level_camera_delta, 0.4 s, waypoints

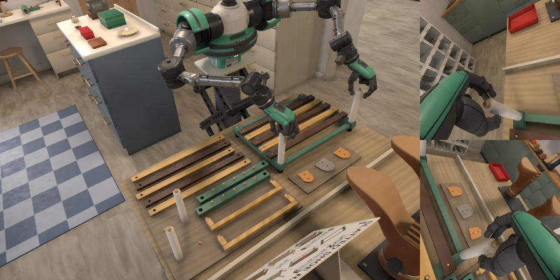R 183 649 764, -1 100 1, 92 1 -39, 32, tips 15 23 124, 24 70 125, 6 70 125, -10 39 64, -22 39 59. L 524 649 974, 0 100 0, -88 0 47, 32, tips 15 -24 124, 24 -71 125, 7 -70 125, -10 -39 64, -22 -40 58. Base. Camera 839, -7 65 76, 99 11 0

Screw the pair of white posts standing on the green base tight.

R500499499501417499500t500500500i500500500m499501500r500501502l500500501 L500499500501418499499t500500500i500500500m500500500r500500502l500500501 B500500500
